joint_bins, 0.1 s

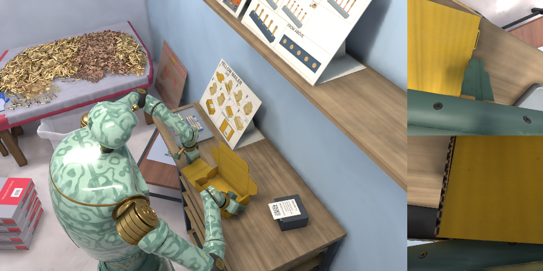R joints 43 31 -67 107 33 -94 81, 517 -131 22, 66 -4 -75, -18 96 -21, 20. L joints 79 42 -100 104 96 -93 105, 436 214 15, -1 10 -100, -18 98 10, 0. Torso joints 309. Base. Camera 21 -848 1346, 30 64 -71, 88 -46 -4

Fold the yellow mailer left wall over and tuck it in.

128 128 128 128 128 128 128 40 129 128 128 129 130 127 129 0 128 128 128 128
